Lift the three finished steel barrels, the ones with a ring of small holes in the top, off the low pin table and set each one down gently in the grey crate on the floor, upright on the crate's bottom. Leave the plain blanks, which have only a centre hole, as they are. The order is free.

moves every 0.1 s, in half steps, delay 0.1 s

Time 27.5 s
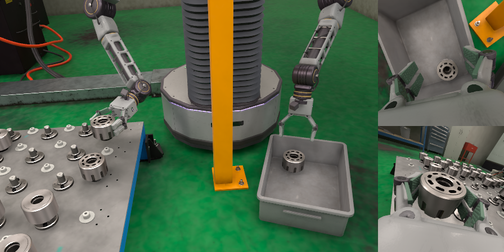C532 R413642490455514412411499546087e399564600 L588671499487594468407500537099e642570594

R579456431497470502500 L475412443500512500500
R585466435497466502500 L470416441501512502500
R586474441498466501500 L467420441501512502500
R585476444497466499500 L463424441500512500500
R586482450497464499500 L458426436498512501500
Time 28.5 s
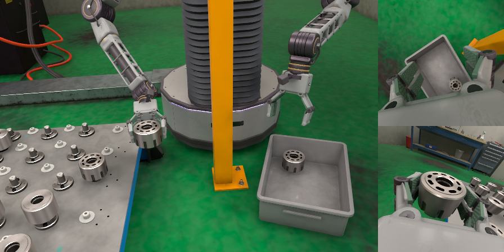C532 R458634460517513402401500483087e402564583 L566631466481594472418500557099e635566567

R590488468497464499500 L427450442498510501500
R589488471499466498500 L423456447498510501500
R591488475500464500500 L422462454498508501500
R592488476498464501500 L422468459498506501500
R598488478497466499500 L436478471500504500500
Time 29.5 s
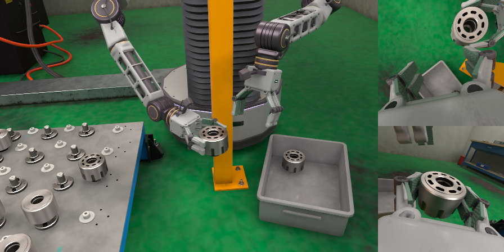C532 R509635449575513435434500425087e421559548 L536618447477594475425500566099e609562543

R605488499497474499500
R599488502497478499500
R579488502500484500500
R556488501500492500500
R525488500499496498500
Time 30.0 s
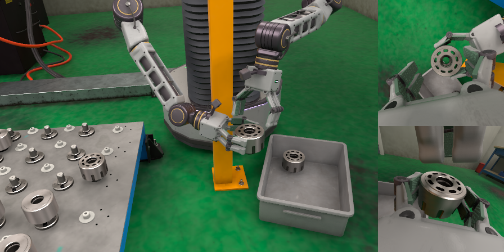C532 R535635448587513452452500413087e441557536 L537618447477594474425500566099e610562544

hold
R498488501
hold
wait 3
R499488503 L499494503
hold
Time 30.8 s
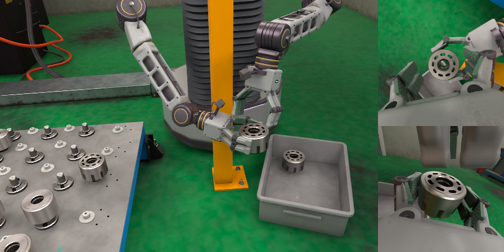C532 R537635449587513453453500412087e444558535 L537618447477594474425500566099e610562544

hold
L501496502
hold
L499504503
L496524500
L494542497
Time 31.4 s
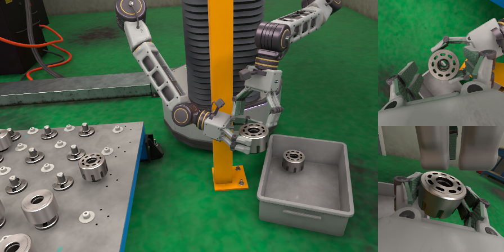C532 R537635449587513453453500412087e444557535 L536619447477594474425500566099e610562544

L493544495
L496538497
L496526497
L497518499
hold
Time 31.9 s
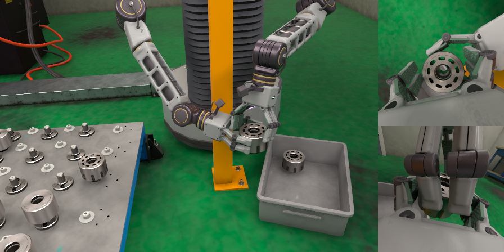C532 R537635449587513453453500412087e444557535 L535630446477594475425499566099e605564544

hold
hold
hold
L501496502500500500460
L501496502500500500460
L500496500500500500460
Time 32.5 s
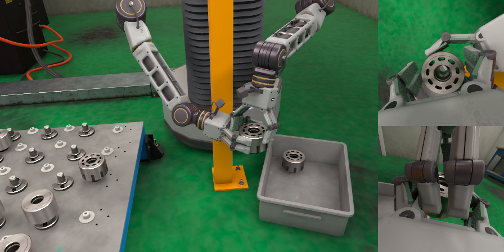C532 R537635449587513453453500412087e444557535 L535631446477594474425500566098e604564544

L500496500500500500460
L501494502500500500490
L499494503500500500490
L498494501498500501490
L498492501
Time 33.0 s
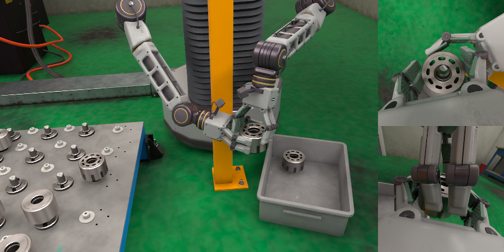C532 R537635449587513453453500412087e444557535 L535630446477594475425500566088e604564544

L500488500
L498488501500500500500
L498490501
hold
hold
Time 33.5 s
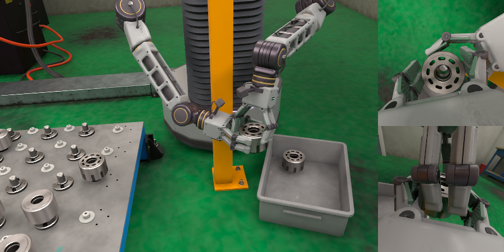C532 R537635449587513453453500412087e443557535 L535630446477594474425500566088e604564544

R499490503
hold
hold
R501490502
hold
R501496502500500500525
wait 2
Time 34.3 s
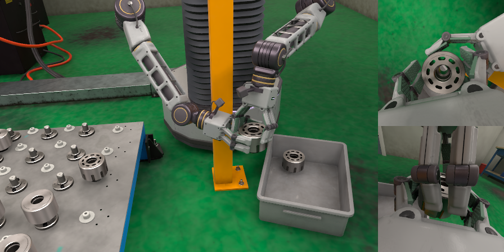C532 R537634449587512453453500412089e443557535 L535630446477594474425500566088e604564544

hold
hold
hold
R492500507
R482502512
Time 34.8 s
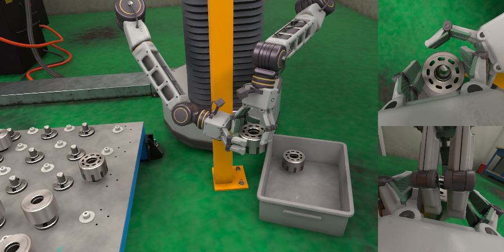C532 R537634449587513453453500412112e443557535 L535631446477594474425500566088e604564544

R462504523
R445506533
R426506536499506498500 L508486502
R408506533499518498500 L522486502500498500500
R400504521498528501500 L540488503500494500500
